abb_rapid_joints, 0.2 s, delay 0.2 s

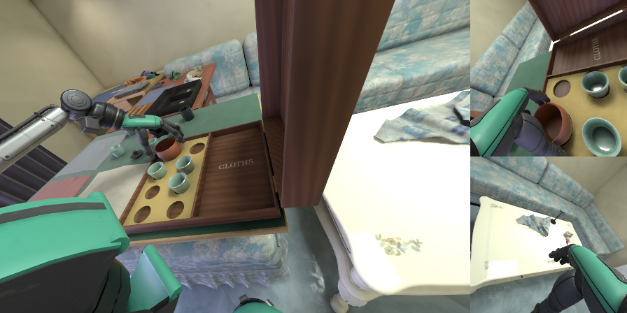R joints 112 66 -33 130 -90 115 -124, 438 -234 983, 0 0 -100, 100 0 0, 96, tips 15 -12 123, 21 106 124, 4 106 125, -13 107 122, -28 104 102. L joints 104 131 -74 113 121 -65 -38, 357 541 811, -1 1 -100, -96 30 1, 91, tips 15 6 125, 24 -99 125, 6 -99 125, -10 -40 65, -21 -39 59. Torso joints 55. Base. Head 42 25. Camera 250 62 1065, 44 61 -66, 61 -74 -28
T_ROB_R: MoveAbsJ [111.6,65.5,-33.3,129.6,-89.9,114.7,-123.8], vmax, fine, tool0;
T_ROB_R: g_MoveTo 96.0;
T_ROB_R: Set_thumb [14.9,-12.0,123.1];
T_ROB_R: Set_index [21.1,105.6,124.2];
T_ROB_R: Set_middle [3.9,106.3,125.3];
T_ROB_R: Set_ring [-12.6,106.7,121.6];
T_ROB_R: Set_little [-28.1,104.4,102.2];
T_ROB_L: MoveAbsJ [104.2,131.2,-74.2,112.6,120.8,-65.0,-38.5], vmax, fine, tool0;
T_ROB_L: g_MoveTo 90.6;
T_ROB_L: Set_thumb [14.8,6.2,124.6];
T_ROB_L: Set_index [23.9,-99.5,125.4];
T_ROB_L: Set_middle [6.3,-99.3,125.2];
T_ROB_L: Set_ring [-10.1,-39.9,65.3];
T_ROB_L: Set_little [-21.1,-39.2,59.2];
Set_torso [55.3];
Set_base [0.0,0.0,0.0];
Set_head [41.9,25.0];

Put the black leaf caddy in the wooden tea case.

T_ROB_L: MoveAbsJ [103.8,130.7,-70.4,111.7,121.6,-67.8,-37.0], vmax, fine, tool0;
T_ROB_L: g_MoveTo 90.5;
T_ROB_L: Set_thumb [14.6,6.1,124.6];
T_ROB_L: Set_index [23.8,-99.0,125.3];
T_ROB_L: Set_middle [6.2,-99.7,125.1];
T_ROB_L: Set_ring [-10.1,-40.0,65.5];
T_ROB_L: Set_little [-21.6,-39.5,58.9];
